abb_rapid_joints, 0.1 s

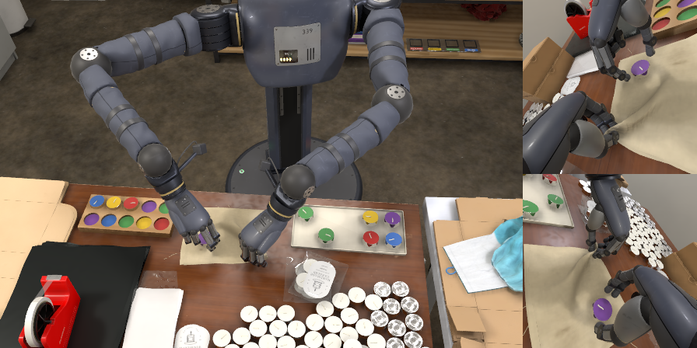R joints 103 64 -113 99 97 -41 -1, 565 -287 33, -4 5 -100, 84 54 -1, 48, tips 15 15 124, 24 78 126, 6 79 126, -10 40 66, -22 39 60. L joints 82 -4 -87 52 86 -51 -8, 618 -166 16, 0 0 -100, -47 88 0, 0, tips 16 -42 122, 21 -58 125, 4 -56 125, -13 -52 121, -28 -54 109. Torso joints 517. Base. Camera 1263 -165 1032, -66 2 -76, 10 99 -5
T_ROB_R: MoveAbsJ [102.5,64.2,-113.4,98.8,97.5,-40.6,-0.6], vmax, fine, tool0;
T_ROB_R: g_MoveTo 48.3;
T_ROB_R: Set_thumb [14.7,15.3,124.2];
T_ROB_R: Set_index [23.6,78.2,125.6];
T_ROB_R: Set_middle [6.3,78.9,125.8];
T_ROB_R: Set_ring [-9.9,40.3,66.0];
T_ROB_R: Set_little [-21.6,39.2,59.5];
T_ROB_L: MoveAbsJ [82.2,-4.3,-87.0,52.1,86.2,-51.2,-7.5], vmax, fine, tool0;
T_ROB_L: g_MoveTo 0.0;
T_ROB_L: Set_thumb [16.4,-42.4,122.5];
T_ROB_L: Set_index [21.5,-57.6,125.2];
T_ROB_L: Set_middle [4.0,-56.2,124.7];
T_ROB_L: Set_ring [-12.7,-51.7,121.4];
T_ROB_L: Set_little [-27.6,-54.3,109.3];
Set_torso [517.4];
Set_base [0.0,0.0,0.0];

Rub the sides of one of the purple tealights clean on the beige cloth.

T_ROB_R: MoveAbsJ [103.7,64.3,-114.2,100.7,92.4,-40.4,2.8], vmax, fine, tool0;
T_ROB_R: g_MoveTo 48.6;
T_ROB_R: Set_thumb [14.9,14.7,123.9];
T_ROB_R: Set_index [23.6,78.0,125.6];
T_ROB_R: Set_middle [6.3,79.0,125.8];
T_ROB_R: Set_ring [-9.9,40.3,66.1];
T_ROB_R: Set_little [-21.4,39.3,59.5];
T_ROB_L: MoveAbsJ [82.1,-4.4,-87.0,51.9,86.3,-51.2,-7.7], vmax, fine, tool0;
T_ROB_L: Set_thumb [17.0,-53.3,118.3];
T_ROB_L: Set_index [20.3,-49.5,122.1];
T_ROB_L: Set_middle [4.2,-52.4,122.9];
T_ROB_L: Set_ring [-12.7,-52.1,121.4];
T_ROB_L: Set_little [-27.6,-54.2,109.4];
Set_base [-0.1,0.0,0.0];
